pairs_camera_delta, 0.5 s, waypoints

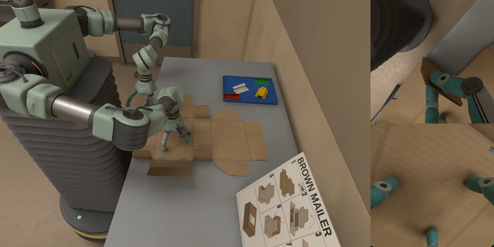R -53 70 1028, -1 70 72, -100 -3 2, 100, tips 0 -57 147, 50 29 146, -50 29 146. L -181 -86 1103, -7 70 71, 44 -62 65, 57, tips 0 7 146, 76 -43 144, -13 -8 147. Base. Camera 802, 0 -70 -72

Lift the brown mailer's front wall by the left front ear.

R: position x=-1 y=+7 z=+6 rotation rx=+0.0 ry=+0.2 rz=-0.2 grip=+1 thumb thumb_x=+0 thumb_y=-2 thumb_z=+0 index index_x=-1 index_y=+0 index_z=+2 middle middle_x=-1 middle_y=+0 middle_z=+1 | L: position x=+1 y=+0 z=+0 grip=-19 thumb thumb_x=+0 thumb_y=-7 thumb_z=-4 index index_x=+0 index_y=+0 index_z=+0 middle middle_x=+17 middle_y=+10 middle_z=-7 | base forward=+0 left=+0 turn_left=+0.0
